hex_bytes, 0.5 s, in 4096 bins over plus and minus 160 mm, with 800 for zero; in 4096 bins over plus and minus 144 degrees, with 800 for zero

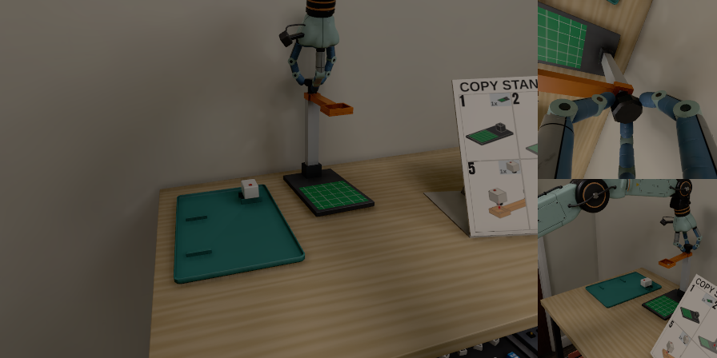R 99 98 815, -5 95 32, -10 -32 94, 35, tips 0 -26 146, 21 13 146, -22 12 146. Base. Camera 355, -2 39 92, 100 4 0

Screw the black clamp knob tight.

8057FB8067FA801B3DDC38008347EB7C87E37DE81C7E87EF800800800
